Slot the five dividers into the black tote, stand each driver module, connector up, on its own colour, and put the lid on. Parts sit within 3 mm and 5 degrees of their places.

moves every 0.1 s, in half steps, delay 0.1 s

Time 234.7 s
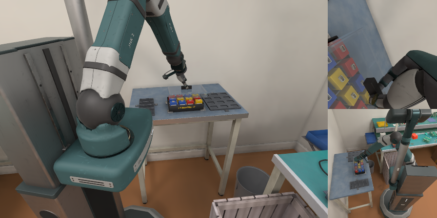C530 R527593476545589503493500600003t516534624i517558626m507545563e479482390

R490542503
R494540499
R499530498
R499520498
R500516500
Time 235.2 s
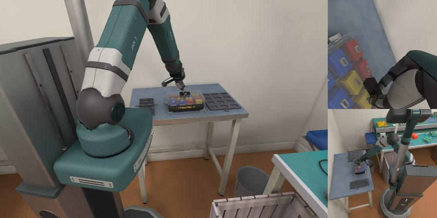C530 R526602476545589503493500600003t516534624i517558626m507545563e481486394

R500516500
R500510500
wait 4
Rt500505498i500495498
Rt501500500i500499500
R499496498t500498500i500502500
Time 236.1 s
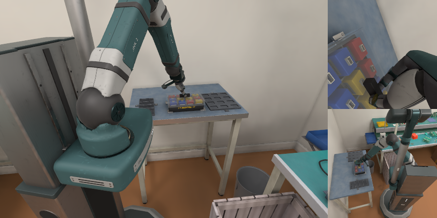C530 R526604476545589503493500600004t516533624i516559626m507545563e482488395

Rt500496500i500504500
R500494500t500490500i500511499m500500502
R500486500t499492500i499510499m500497504
R500460500t499496500i499506500m500499507
R499432496m499500506
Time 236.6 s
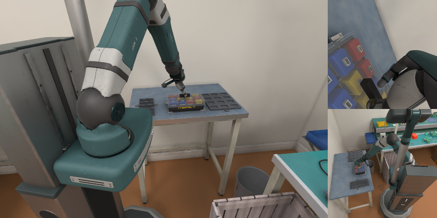C530 R526600476545589503493500600017t516524624i516569625m507543567e481485393

R501422482500500497500m499501506
R502426466499500496500m500500502
R504432455499500496500m500500502
R502440453501500494500m500500502
R502462469
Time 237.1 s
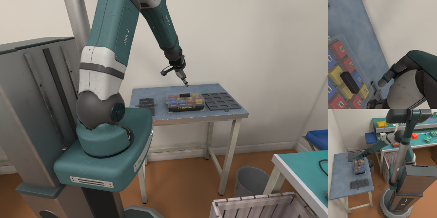C530 R526579467549587504493499600017t515525624i515569626m506543573e474475379

hold
R504500499
hold
hold
hold
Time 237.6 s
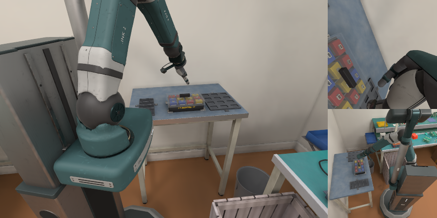C530 R526579466549587504493499600017t515525624i515569626m506543574e474474377

hold
hold
R502498499
hold
hold
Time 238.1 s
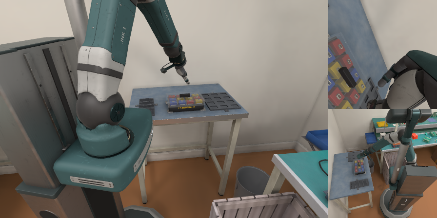C530 R527579466549587504493500600017t515525624i515569626m506543574e474474377

hold
hold
hold
hold
hold
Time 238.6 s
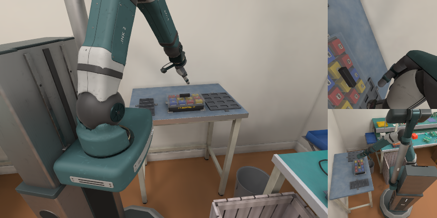C530 R527579466549587504493499600017t515525624i515569626m506543574e474474377

done
